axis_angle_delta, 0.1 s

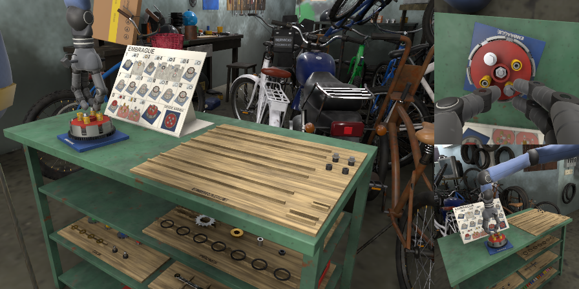R 772 157 115, 1 0 -100, 33 94 0, 18, tips 0 -21 176, 15 20 178, -15 20 178. Base. Camera -171 -511 403, 90 24 -37, 25 -97 0

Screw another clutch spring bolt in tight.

position: 0.2 0.0 0.1; rotation: 0.00 0.00 1.00 25.5; gripper: 1.8; thumb: 0.0 0.0 0.0; index: 0.0 0.0 0.0; middle: 0.0 0.0 0.0
base: 0.0 0.0 0.0
